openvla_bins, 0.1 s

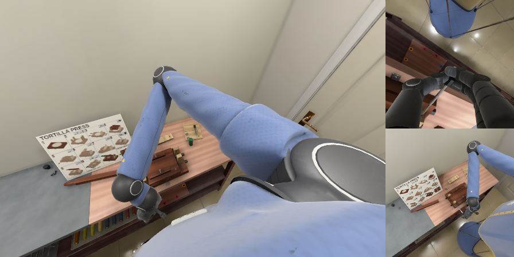R -209 416 655, -17 64 75, -55 57 -61, 0, tips 0 -12 175, 15 -2 172, -15 18 178. Base. Head -30 49. Camera 1702, 0 -66 -75

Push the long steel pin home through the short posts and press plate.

128 127 129 128 128 128 0 128 128 128 128 128 128 128 128 128 128 128 128 128 128
